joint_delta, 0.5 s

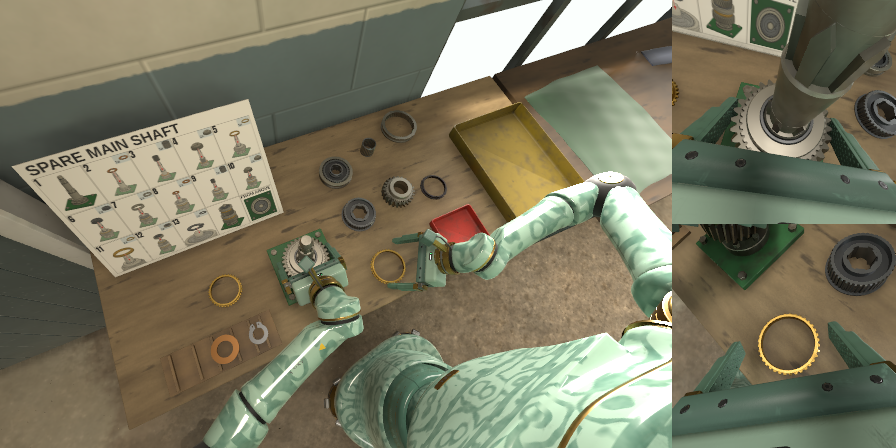R joints 65 50 -94 132 40 -64 -112, 404 -85 48, 45 46 -77, 72 -70 1, 104. L joints 64 36 -86 116 33 -86 -76, 531 97 64, 75 -13 -65, -17 -99 0, 110. Torso joints 289. Base. Camera 369 205 783, 25 -28 -93, -56 -82 10

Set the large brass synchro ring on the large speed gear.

R453465509468447456577500 L499502501506498496503460 B500500500
